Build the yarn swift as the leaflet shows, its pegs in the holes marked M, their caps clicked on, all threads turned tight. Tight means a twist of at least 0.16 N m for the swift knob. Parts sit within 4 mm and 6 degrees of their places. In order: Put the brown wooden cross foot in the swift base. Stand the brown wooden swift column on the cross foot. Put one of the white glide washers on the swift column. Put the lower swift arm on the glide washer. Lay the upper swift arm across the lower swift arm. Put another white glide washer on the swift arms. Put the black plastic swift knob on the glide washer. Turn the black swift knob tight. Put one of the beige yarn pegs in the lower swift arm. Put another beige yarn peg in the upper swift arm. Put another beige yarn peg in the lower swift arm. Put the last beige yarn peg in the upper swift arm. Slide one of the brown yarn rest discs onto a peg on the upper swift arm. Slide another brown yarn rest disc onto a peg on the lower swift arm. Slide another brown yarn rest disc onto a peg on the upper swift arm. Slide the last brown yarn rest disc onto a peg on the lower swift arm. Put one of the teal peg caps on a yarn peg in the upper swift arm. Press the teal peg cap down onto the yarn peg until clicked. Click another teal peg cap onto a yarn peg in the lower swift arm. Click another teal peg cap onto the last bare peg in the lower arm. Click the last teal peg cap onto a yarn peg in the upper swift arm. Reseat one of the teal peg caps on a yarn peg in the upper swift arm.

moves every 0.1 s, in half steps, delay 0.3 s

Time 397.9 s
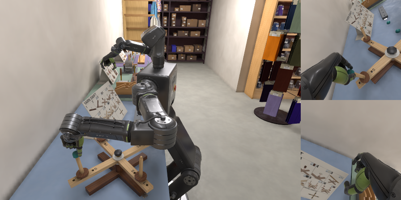C525 R420600600499600499404500526039t515510615i515584615m506543574r490541566l479539560e505573637 L425634407499600501550501413005t515464625i514431628m507456574r490460566l478461560e509588378

Li501505497
L500496500
hold
hold
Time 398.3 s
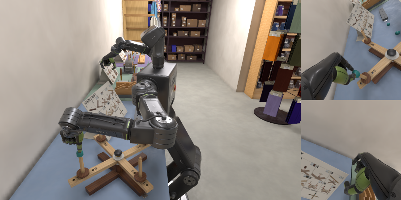C525 R421600600499600499404500527039t515510615i515584615m506543574r490541566l479539560e505573637 L426629408499600500550501413001t515465625i516442626m507456574r490460566l478461560e509587378

hold
hold
hold
hold
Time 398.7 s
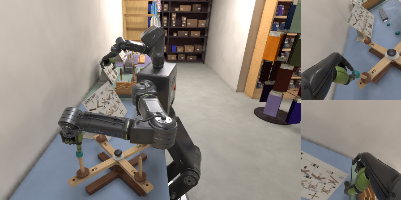C525 R421600600499600499404500527039t515510615i515584615m506543574r490541566l479539560e505573637 L425629408500600500550501413001t515465625i516441625m507456574r490460566l478461560e508587378

hold
hold
hold
Lt500503500i500497501
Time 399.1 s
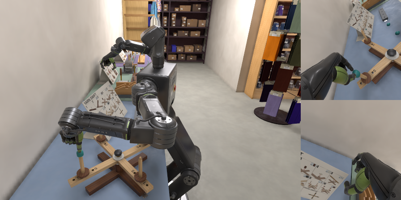C525 R421600600499600499404500527039t515510615i515584615m506543574r490541566l479539560e505573637 L425629408500600500550501413001t515465625i516441625m507456574r490460566l478461560e508587378

Lt500515500i499485501
Li499486500
hold
hold
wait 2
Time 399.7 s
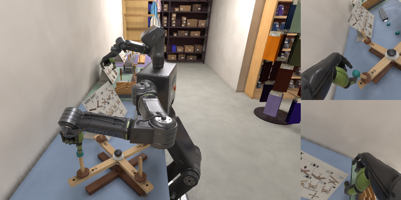C525 R421600600499600499404500527039t515510615i515584615m506543574r490541566l479539560e505573637 L425629408500600500550501413022t515479625i515428625m507456574r490460566l478461560e508587378

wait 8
L501506502
L503516501
L503524501
L503524501
L503516501
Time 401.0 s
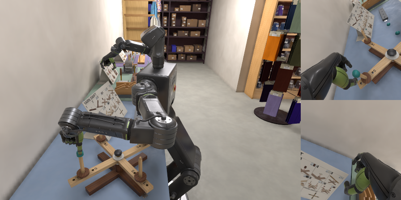C525 R421600600499600499404500527039t515510615i515584615m506543574r490541566l479539560e505573637 L425631408500600500550501413023t515480625i515427625m507456574r490460566l478461560e509587378

hold
hold
Lt500496500i500502500
Lt500493500i500504500
